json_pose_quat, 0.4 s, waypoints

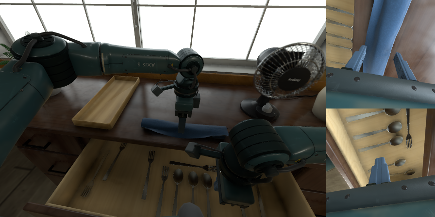R 293 -100 162, 14 0 -99, 99 0 14, 0. L 474 8 197, 0 0 -100, 100 1 0, 62. Base. Camera 114 14 541, 77 13 -62, 16 -99 0
{"right": {"position": [0.293, -0.100, 0.162], "rotation": [0.049, 0.706, 0.705, 0.048], "gripper": 0.000}, "left": {"position": [0.474, 0.008, 0.197], "rotation": [0.000, 0.703, 0.712, -0.001], "gripper": 0.062}, "base": [0.000, 0.000, 0.000]}

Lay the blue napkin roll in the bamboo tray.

{"right": {"position": [0.293, -0.100, 0.161], "rotation": [0.048, 0.706, 0.705, 0.048]}, "left": {"position": [0.473, 0.008, 0.168], "rotation": [0.001, 0.702, 0.712, 0.000]}}
